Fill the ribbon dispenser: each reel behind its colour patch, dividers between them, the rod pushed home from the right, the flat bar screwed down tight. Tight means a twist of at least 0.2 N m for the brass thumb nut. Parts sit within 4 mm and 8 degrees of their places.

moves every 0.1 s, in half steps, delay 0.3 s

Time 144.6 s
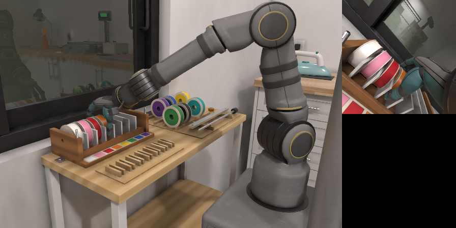C517 R452569440472593522424464555070t512498604i518580605m504581605e555498403

R536424503498500499500t500495500i500504500m500505500
R554414523497500497500m500503500
R568432559495500493500
R577458590493500492500t501500500
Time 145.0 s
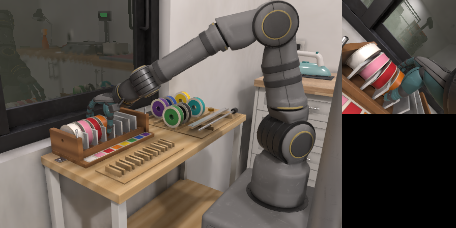C517 R453566440472593522425464555075t512496604i518583605m504583605e557497404

R578482611493500489500e552500531
R579492622492500488500
R576496625492498488500
R578498629490500490500
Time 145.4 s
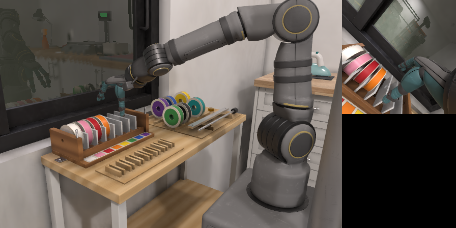C517 R462555446474594520424467556081t512492604i518587605m504586605e569496408

R578500629490500490500e523508544
R578498629492500488500e525512556
R578500629492500488500e529518569
R578502629492500488500
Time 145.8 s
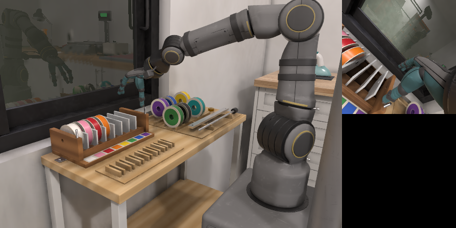C517 R475554465480597515422475557081t513492604i518586605m504586605e575496413

R580504631492500488500
R580504631492500488500
R580504631492500488500
R578504629492500488500
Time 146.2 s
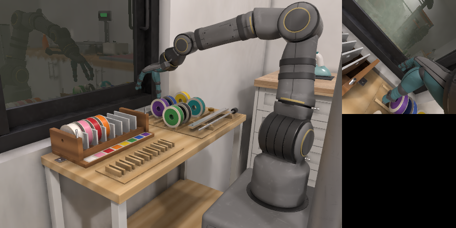C517 R487553485485598511421481558081t513492604i518586605m504586605e580499423

R579504628492500488500
R578504627492500488500
R578506627492500488500
R574510621493502489500
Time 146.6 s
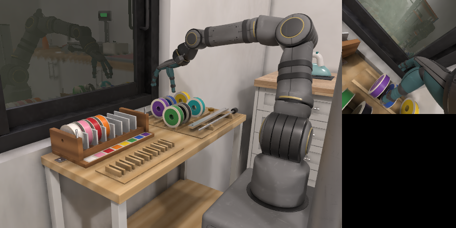C517 R499553505491599506420489559081t513492604i518586605m504586605e584505437

R559526596495502491500
R541538567
R522534536498500496500
hold
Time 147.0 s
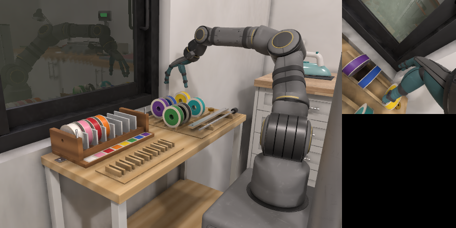C517 R511554525497600501419497559081t513492604i518586605m504586605e584515450

hold
hold
hold
R500500500
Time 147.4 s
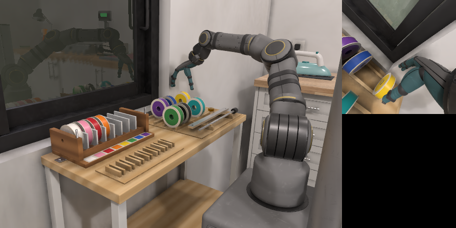C517 R516559533499600499419500559081t513492604i518586605m504586605e582521455

hold
R500514500
R499538502
R499560502501498498500
R499570502
R500560500
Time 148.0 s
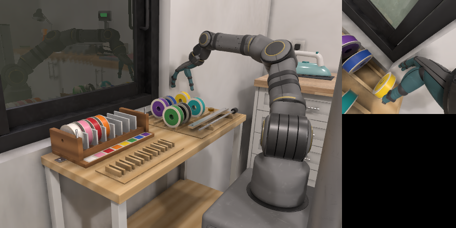C517 R516559533500600499419500559081t513492604i518586605m504586605e582521455

R500538500
hold
R498506499
hold
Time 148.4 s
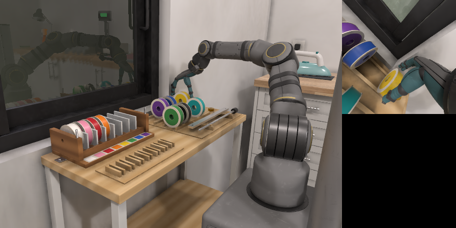C517 R516569533500600500419500558081t513492604i518586605m504586605e584523456

hold
hold
hold
hold
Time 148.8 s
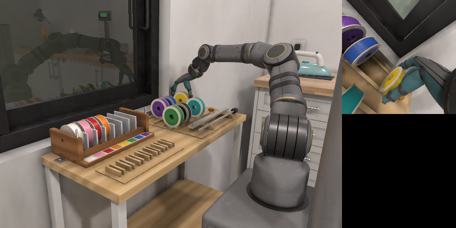C517 R516571533500600500419500558081t513492604i518586605m504586605e585523457

R498498499
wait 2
Rt500507501i500496500m500495500
hold
Rt500506500i500496500m500495500
Rt500499500i500496500m500495500
Ri500495500m499500500
Rt500506501i500498501m500499500
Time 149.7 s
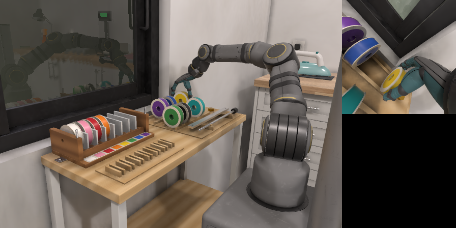C517 R516571533500600500419500558073t513497605i518582605m504582605e585523456

Rt500515501i500496501m500499500
Rt500520501i500492501m500495500
R498486499t500516501
R497462500i499490501m500494500
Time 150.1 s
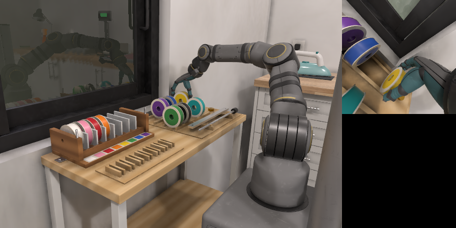C517 R516571533500600500419500558072t513497605i518581606m503581605e585523456

R498426499t501515501
R498394499
R488384483500500503500
R468396454503500505500
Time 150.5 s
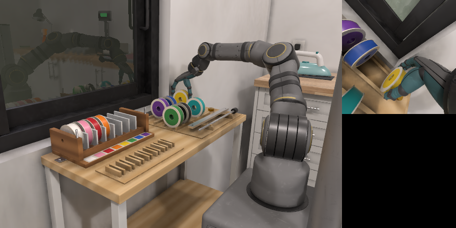C517 R516568533500600500419500558070t513499605i518581606m503581605e584523456

R447424422507500508500
R432456399508500509500e509434431
R422482386507500511500
R419496381507500511500
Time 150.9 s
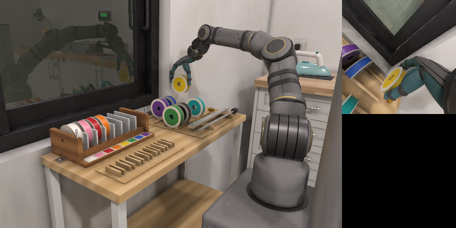C517 R514552529499600501419498558070t513499605i517581606m503581605e582519454

R418502378508500512500
R418502378508500512500
R417502377507500513500
R417502377506500512500
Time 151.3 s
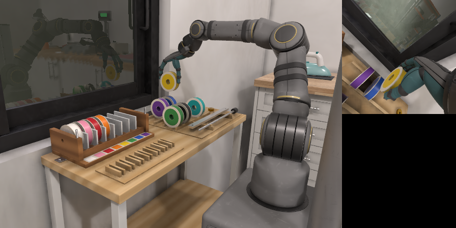C517 R502548512493600506419491558070t513499605i517581606m503581605e583509443

R418502378507500511500
R418502378508500512500
R417504380508500512500
R417506380508500512500
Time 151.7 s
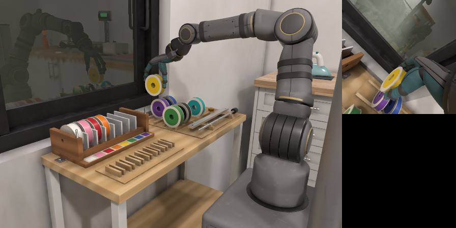C517 R489548493486598510420483558070t513499605i517581606m503581605e581501430

R417506380507500511500
R417506377507500511500
R417504377507498511500
R417506377507498513500
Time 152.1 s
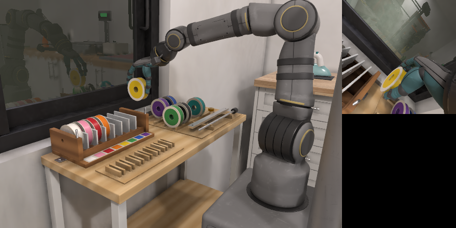C517 R476548474480597515422475557070t513499605i517581606m503581605e575497417

R426514392506498512500
R442526415505500509500
R463530444502500507500
hold
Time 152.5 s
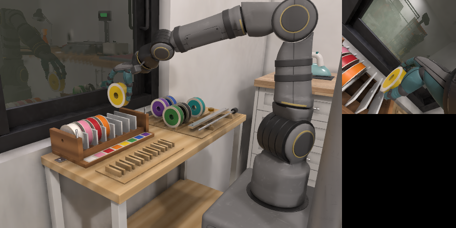C517 R463549455475595519423468555070t513499605i517581606m503581605e570496410

hold
hold
hold
hold
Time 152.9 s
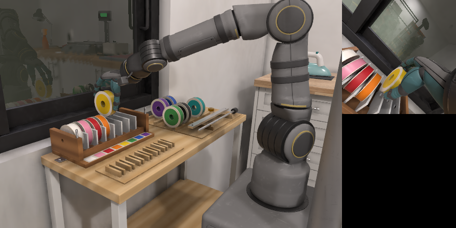C517 R457552446471593521424464555070t513499605i517581606m503581605e565496407

hold
hold
R500500503
hold
R502500504
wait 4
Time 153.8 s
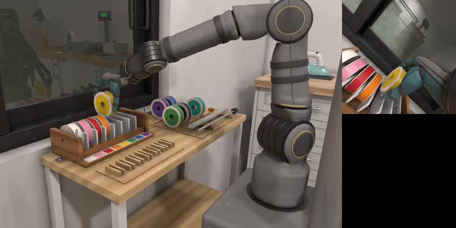C517 R457553446471593521424464555070t513499605i517581606m503581605e565496407

R499506502501500498500t499515501i501491501
R499514502
R499522502
R500530500
R500540500
R500552500
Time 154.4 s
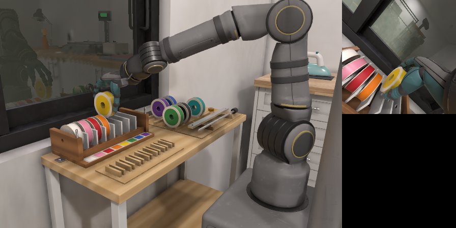C517 R457554446471593521424464555070t512499605i518581606m503581605e564496407

R502558501t502515501
R502560501
R502552501
R502540501500498500500
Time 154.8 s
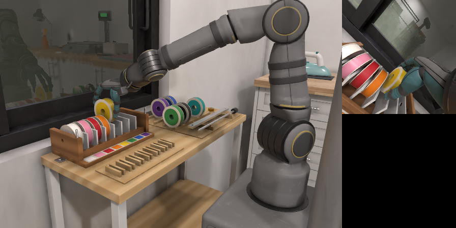C517 R457559446472593522424464555070t512499605i519580606m504581605e562496406

R502524501
hold
R500504503
hold
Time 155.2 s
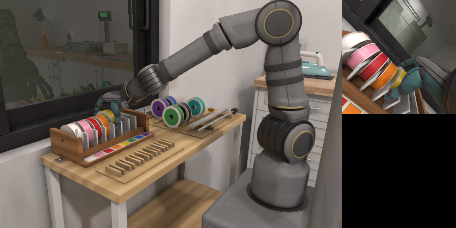C517 R457568446472593521424464555070t513499605i519580606m504581605e558497404

hold
hold
Rt501511501i499493501m500496500
R499496502t500504500i500498500m500499500
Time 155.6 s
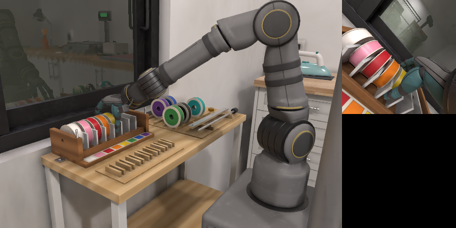C517 R457569446471593521424464554070t513499605i519580606m504581605e558497404

Rt500499500i500501500m500501500
R502490501t500499500i500501500
R509470495t500498500i500502500m500502500
R520444491t500498500i500502500m500503500
R544422499498500496500t500498500i500503500m500504500
R568414514495500493500t500498500e605494551
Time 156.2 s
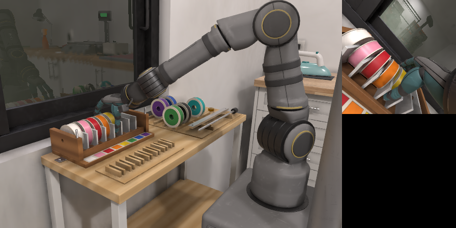C517 R457569446472593521424464554073t513496605i518582605m504582605e558497404

R593432541489498488500t500498500i500502500m500502500e614504563
R607460565484498482500e612514572
R616486585481496479500e605526577
R618496592479496478500i499500500e598536579
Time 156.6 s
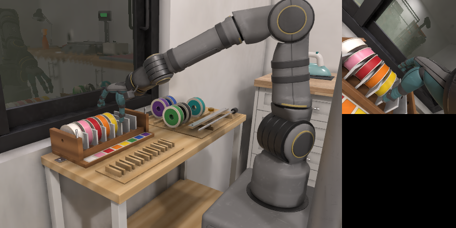C517 R464557447473594521424466555080t513493604i518586605m503586605e573496411

R620502596479496478500t500499500e594544578
R620504596479496478500e585550573
R619506595479496478500e575552566
R612510590479496478500e561550554
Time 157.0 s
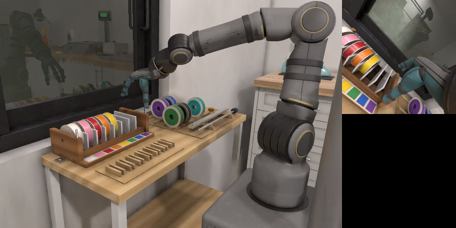C517 R479553457481597513421477556081t513493604i518587605m503586605e585499420

R590522573484496482500
R564536551490498487500
R536532529
R516520515498500496500
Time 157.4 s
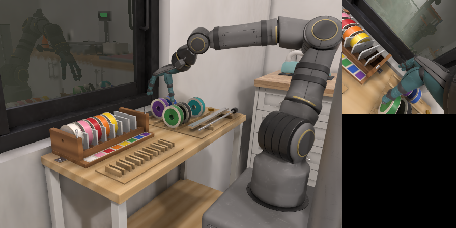C517 R498554472492600501418492557081t513492604i518587605m503587605e598507431

R505508507
hold
hold
hold
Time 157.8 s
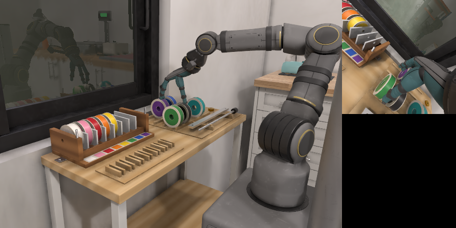C517 R507559478497600497417500556081t513492604i517587605m503587605e602510433

hold
hold
R498500499
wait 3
R499514502501502498500
R497528500505504497500
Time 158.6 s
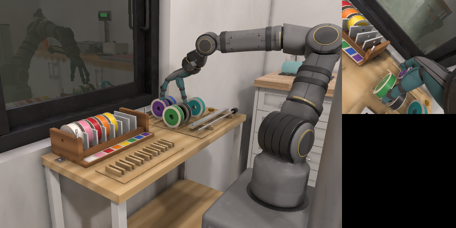C517 R507559478497600496417500556081t513492604i518587605m503587605e601510434

R497546500507506495500
R497556500
R499556502504504498500
R499550502e487496500
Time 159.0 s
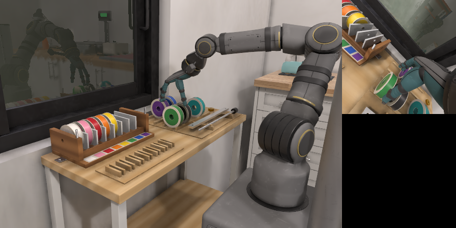C517 R506561478498600498418500557081t513492604i518587605m503587605e601509433

R499534502
hold
hold
hold
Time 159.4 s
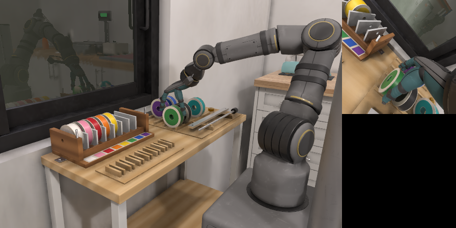C517 R506570479500600500419500558081t513492604i517587605m503587605e598507431

hold
R500500500t500502500i500498500m500498500
Rt500504500i500496500m500495500
Ri500496500
Ri500495500m500495500
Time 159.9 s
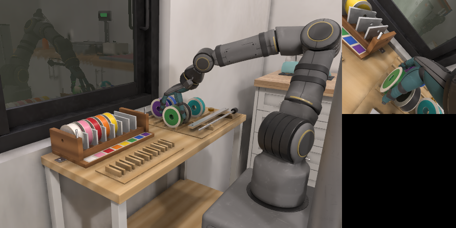C517 R506571479500600500419500559081t513492604i517586605m503586605e598507432

Rt500498500i500495500m500495500
Rt500498500i500499500m500499500
Rt500504501i500497501m500499500
Rt500512502i500493501m500497500
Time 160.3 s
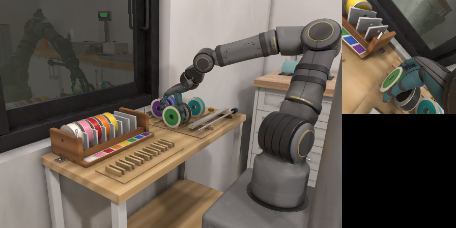C517 R506571478499600500419499559073t513495605i517581605m504581605e598507432

Rt500515502i500490501m500495500
hold
R499496502t500513502i500489501m500493500
R499472502
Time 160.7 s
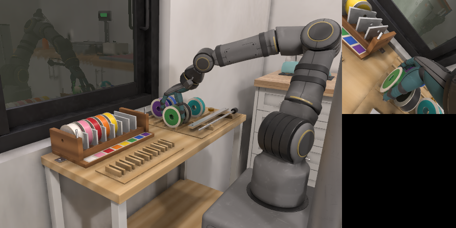C517 R506571478499600500419499559070t513497605i518580606m504580605e598507432

R499440502m500494500
R497402500t500514502
R489378494502500501500e504502498
R459388475505500507500e488490493
R425416456510500513500e468478485
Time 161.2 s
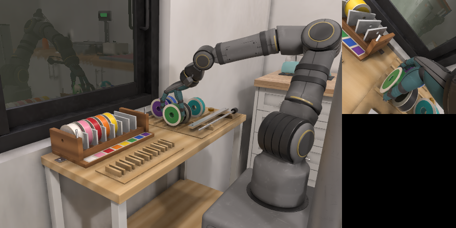C517 R506568479500600500419499559070t513496605i518578606m504579605e599507431

R395452436515500520500e447464473
R377478427517500524500e433458459
R368494422518500525500e419456448
R368500422518500525500
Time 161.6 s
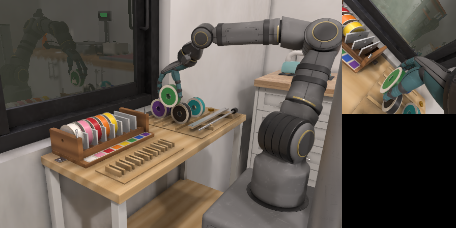C517 R501551476497600502419496559070t513496605i518578606m504579605e598506430

R366502421517500527500
R374508424517498527500
R394522438514498521500t501515502
R424534454510498516500
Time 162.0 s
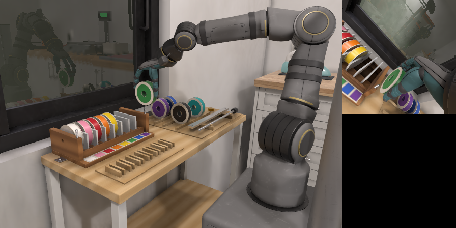C517 R482548465484598512421480558070t513496605i518578606m504579605e586500423

R454532474
hold
hold
hold
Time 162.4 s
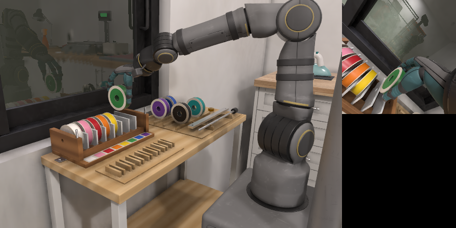C517 R464550454473594520424466555070t513496605i518578606m504579605e571496411

hold
hold
hold
hold
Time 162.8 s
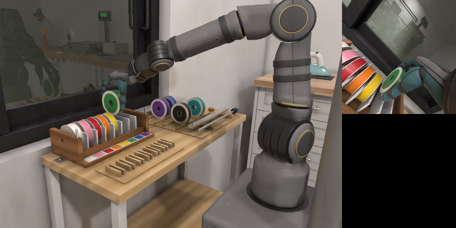C517 R461553452471593521424464555070t513496605i518578606m504579605e568496409

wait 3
R502500504
R501504506
R501508506
R500512503
R499518502
R500524500
R499538502
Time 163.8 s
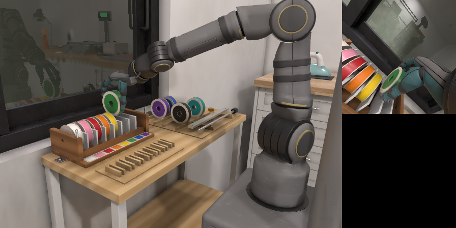C517 R461554453471593521424464555070t513496605i518578606m504579605e568496409

R499550502
R499558502
R500560500
R502552501
